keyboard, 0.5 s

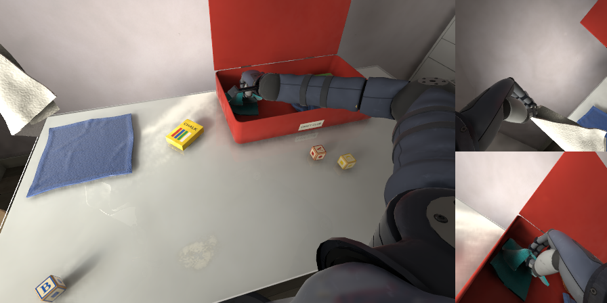R 64 470 668, -10 92 39, -21 -40 89, 2, tips 17 43 122, 22 60 125, 4 59 125, -13 54 122, -27 56 109. L -434 80 395, -20 88 43, -1 43 -90, 0, tips 13 -37 125, 17 -50 125, 4 -49 127, -13 -47 122, -28 -49 110. Base. Head -28 50. Camera 547, 0 77 64, 100 0 0

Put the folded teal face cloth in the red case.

R> a4 r8 w11 k1 x2
